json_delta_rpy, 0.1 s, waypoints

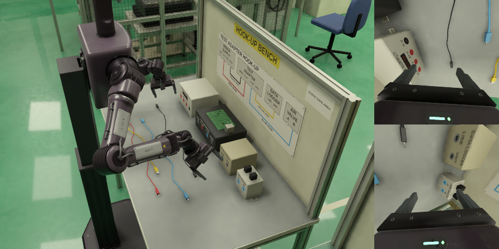R 371 -351 142, 58 -21 -78, 81 25 53, 100. L 367 280 144, 25 21 -95, -94 28 -19, 103. Base. Camera -128 -1338 1237, 29 74 -61, 93 -36 0

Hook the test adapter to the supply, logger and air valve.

{"right": {"position": {"x": -5.8, "y": 26.4, "z": -8.7}, "rotation": {"roll": -0.1, "pitch": 5.0, "yaw": -1.8}, "grip": 0.61}, "left": {"position": {"x": -5.4, "y": 12.6, "z": -9.7}, "rotation": {"roll": -0.4, "pitch": 1.9, "yaw": 2.3}, "grip": 0.64}, "base": {"forward": 0.2, "left": -0.1, "turn_left": 0.0}}
